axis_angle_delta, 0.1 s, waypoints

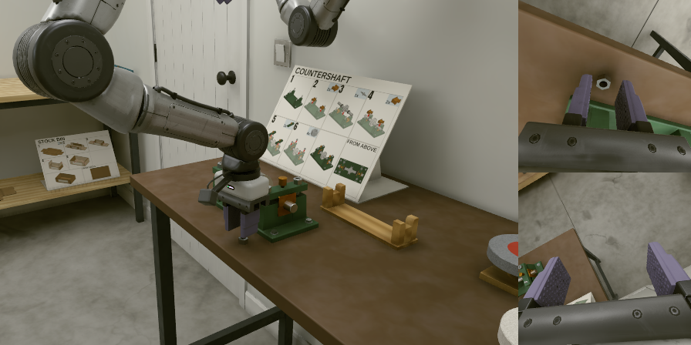R 593 -162 454, 25 72 -64, 94 -34 -1, 94. L 11 154 38, 0 0 -100, 98 20 0, 31. Base. Camera -651 594 437, 76 -55 -34, -58 -81 2

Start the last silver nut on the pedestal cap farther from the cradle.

right position: 0.0 0.0 0.0
left position: -0.1 -0.1 -2.1; rotation: 0.17 0.06 0.98 0.2
base: -0.1 0.0 0.0
